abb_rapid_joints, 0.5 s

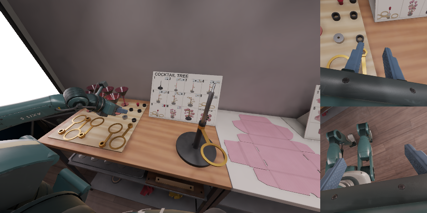R joints 145 72 -97 139 -43 106 -107, 215 -250 306, 0 0 -100, 0 -100 0, 110. L joints 92 104 -94 129 -108 43 22, 425 401 174, 73 -13 -67, -18 -98 0, 36. Torso joints 330. Base. Head 25 34. Camera 109 38 496, 75 35 -56, 43 -90 0
T_ROB_R: MoveAbsJ [144.9,71.9,-96.5,138.8,-43.4,105.9,-107.2], vmax, fine, tool0;
T_ROB_R: g_MoveTo 110.0;
T_ROB_L: MoveAbsJ [91.6,104.4,-93.8,129.1,-107.8,42.9,21.7], vmax, fine, tool0;
T_ROB_L: g_MoveTo 36.5;
Set_torso [330.1];
Set_base [0.0,0.0,0.0];
Set_head [25.2,34.4];

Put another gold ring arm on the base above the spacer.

T_ROB_R: MoveAbsJ [145.0,71.8,-96.4,138.6,-43.1,106.1,-107.3], vmax, fine, tool0;
T_ROB_L: MoveAbsJ [88.9,118.9,-96.5,125.0,-108.7,37.3,20.1], vmax, fine, tool0;
Set_torso [328.2];
Set_base [-0.1,0.2,0.0];
